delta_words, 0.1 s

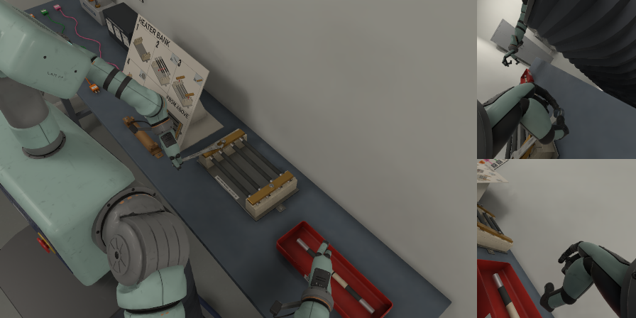R 181 867 413, 24 74 63, 27 -67 69, 28, tips 13 11 90, 13 67 92, 5 36 63. L -204 955 772, 11 99 1, -53 5 85, 7, tips 14 -25 91, 16 -51 92, 6 -38 53. Base. Camera 1011, -1 77 64, 100 1 0

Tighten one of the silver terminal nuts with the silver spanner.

R close 1t500500501i500500500m500500500 L right 2 away 2 tipaway 0 close 7t502482490i503519487m500500500 B500500500
